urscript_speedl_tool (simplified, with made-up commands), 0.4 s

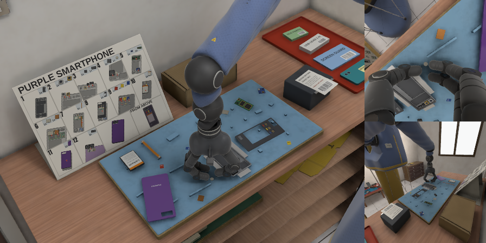R 8 1002 843, 1 100 1, -99 1 11, 13, tips 0 -19 158, 15 17 160, -15 17 160. Camera 1034, -5 68 73, 100 8 0

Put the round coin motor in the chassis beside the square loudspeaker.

speedl(in_tool([-0.001, 0.000, 0.019, 0.00, 0.00, 0.00]), a=5)
rq_move(233)
set_thumb([0.000, 0.000, 0.000])
set_index([0.000, 0.000, 0.000])
set_middle([0.000, 0.000, 0.000])
